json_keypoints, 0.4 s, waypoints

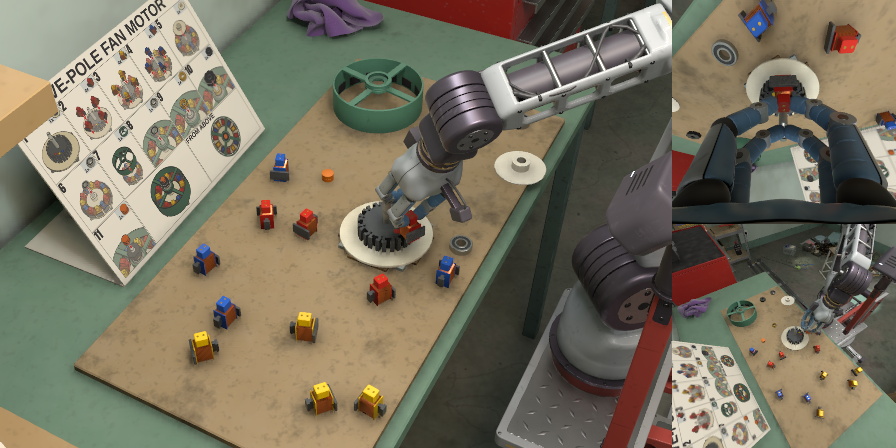R 619 136 122, 36 -20 -91, 49 87 0, 9, tips 18 -12 146, 18 13 146, -18 6 144, -18 -6 144. Base. Camera 240 1013 1005, 35 -63 -70, -88 -48 -1
{"arm": {"points": [576.1, 159.3, 231.5, 611.8, 123.1, 121.8, 626.0, 148.2, 121.9], "thumb": [18.4, -12.1, 146.2], "index": [18.4, 12.7, 146.1], "middle": [-18.4, 5.9, 143.6], "ring": [-18.4, -5.9, 143.8]}, "base": [0.0, 0.0, 0.000]}

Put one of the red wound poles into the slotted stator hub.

{"arm": {"points": [576.5, 158.9, 212.6, 614.1, 125.5, 103.1, 624.1, 142.9, 103.1], "thumb": [18.4, -1.6, 141.5], "index": [18.4, -2.3, 140.0], "middle": [-18.4, -1.6, 140.3], "ring": [-18.4, 1.6, 140.3]}, "base": [0.1, -0.2, 0.000]}
